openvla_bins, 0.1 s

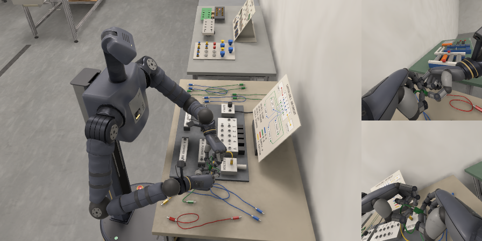R 131 214 1342, 36 -31 88, 93 23 -30, 2, tips 18 34 106, 19 57 108, 7 45 62, -10 43 55, -22 42 51. L 132 198 1332, -17 96 23, -63 -28 72, 1, tips 18 -35 105, 18 -60 108, 6 -43 69, -10 -40 63, -21 -40 56. Base. Camera 1250, -4 -75 -66

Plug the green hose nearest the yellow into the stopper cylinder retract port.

128 128 128 128 128 128 0 128 128 128 128 128 128 128 128 128 128 128 128 128 128 128 128 128 128 128 128 128 18 128 128 128 128 128 128 128 128 128 128 128 128 128 128 128 128 128 128
